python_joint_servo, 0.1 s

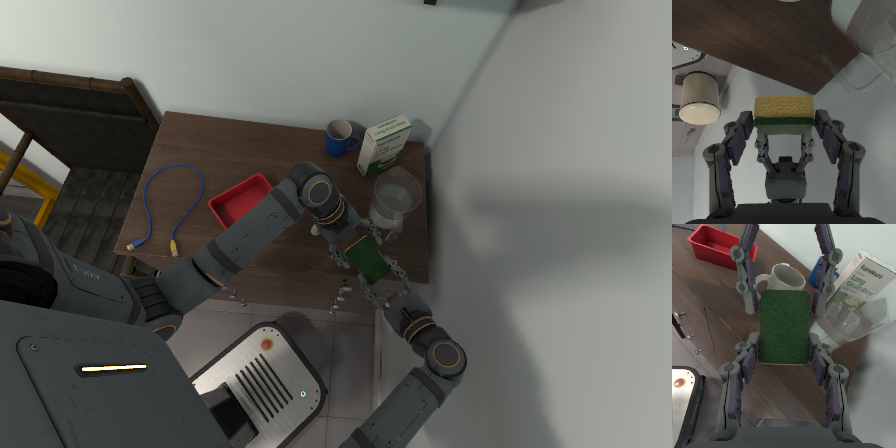R joints -3 -6 87 57 -73 70, 460 14 118, 24 86 -46, 94 -8 33, 55. L joints -3 -7 105 24 -87 -100, 461 72 131, 24 -51 -83, 94 -9 33, 75. Torso joints 881. Camera 233 -20 797, 31 24 -92, 76 -65 9
right.servo_j([-0.045, -0.101, 1.514, 1.002, -1.278, 1.227])
right.gripper.move(0.055)
left.servo_j([-0.058, -0.115, 1.827, 0.427, -1.511, -1.744])
left.gripper.move(0.075)
torso.move(0.881)

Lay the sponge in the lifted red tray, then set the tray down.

right.gripper.move(0.054)
left.servo_j([-0.060, -0.101, 1.847, 0.439, -1.525, -1.734])
